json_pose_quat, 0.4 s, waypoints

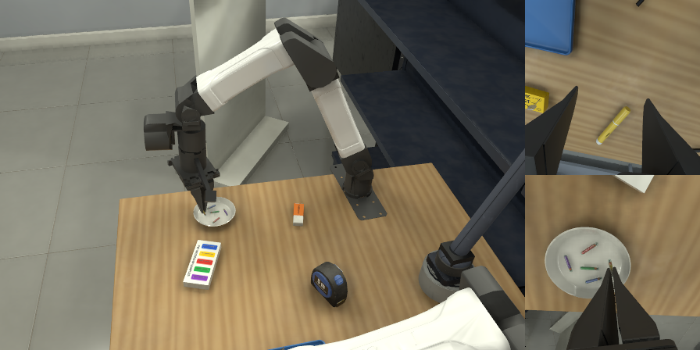R 430 -296 31, 5 -2 -100, 97 25 4, 3. L 398 294 111, -2 -5 -100, 4 100 -6, 75. Camera 493 492 792, -19 -74 -65, -97 24 0
{"right": {"position": [0.430, -0.296, 0.031], "rotation": [0.024, 0.612, 0.790, 0.008], "gripper": 0.003}, "left": {"position": [0.398, 0.294, 0.111], "rotation": [0.008, -0.018, -0.999, 0.027], "gripper": 0.075}}

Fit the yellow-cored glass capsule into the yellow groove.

{"right": {"position": [0.431, -0.296, 0.036], "rotation": [0.031, 0.610, 0.792, 0.013], "gripper": 0.002}}
